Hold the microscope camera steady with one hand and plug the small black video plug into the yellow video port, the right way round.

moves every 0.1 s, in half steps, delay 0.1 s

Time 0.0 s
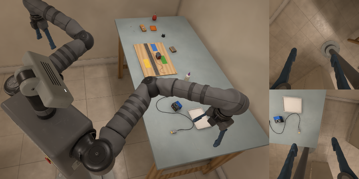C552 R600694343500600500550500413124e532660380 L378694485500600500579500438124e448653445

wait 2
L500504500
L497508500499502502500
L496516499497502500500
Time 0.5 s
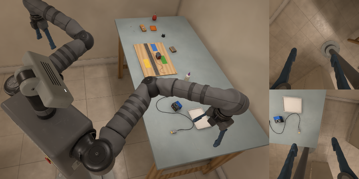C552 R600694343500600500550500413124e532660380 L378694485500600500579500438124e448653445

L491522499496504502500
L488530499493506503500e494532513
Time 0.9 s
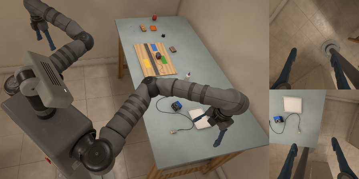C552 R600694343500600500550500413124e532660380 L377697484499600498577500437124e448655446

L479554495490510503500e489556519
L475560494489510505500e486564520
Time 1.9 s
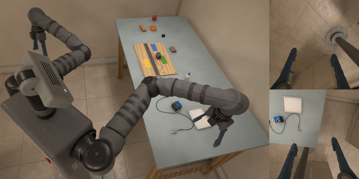C552 R600694343500600500550500413124e532659380 L362716481482597482570499429124e440684453

L451380514501482567500e475556504
L467366516505480572500e476554503
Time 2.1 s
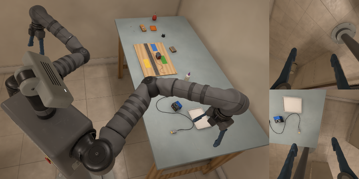C552 R600694343500600500550500413124e532659380 L356709482468593480572510432124e438688454

L483356517510480576500e474554501
L501350516512480580500e473554500
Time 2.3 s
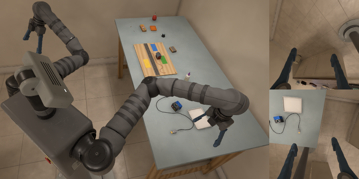C552 R600694343500600500550500413124e532660380 L353699483453586478573524435124e436692454

L521348515514480584500e472556498
L545348512518480589500e471558496
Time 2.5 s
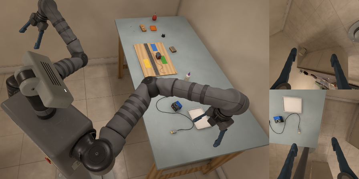C552 R600694343500600500550500413124e532660380 L352688485437575478569540440124e434696454

L569350510520482593500e470560494
L595358508525486596500e467564491
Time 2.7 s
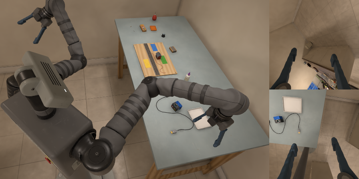C552 R600694343500600500550500413124e532660380 L355676486423560477561557446124e432701454

L621368505528490598500e465564490
L648384502532494601500e462566488
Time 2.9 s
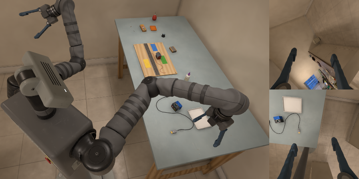C552 R600694343500600500550500413124e532660380 L361665486412541476547574452124e429705453

L672404497534498605500
L695432491537504607500
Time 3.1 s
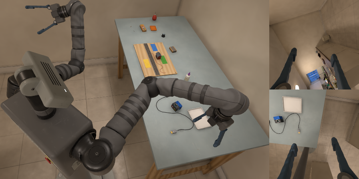C552 R600694343500600500550500413124e532660380 L371655487404518477526587459124e427710453

L712460484539510608500e456570479
L727492474540518609500e452570478
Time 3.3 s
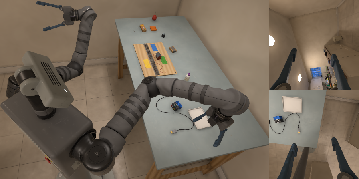C552 R600694343500600500550500413124e532660380 L385648486403493478501595468124e424715451

L727518463536520611500e438568480
L708532449522514611500e410562488
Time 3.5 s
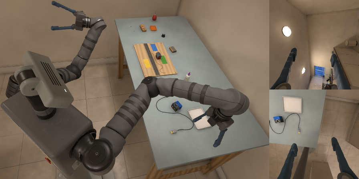C552 R600694343500600500550500413124e532660380 L402646485408468479472594478124e421721449

L666528442504494606500e374548504
L619518442487470594500e342530518
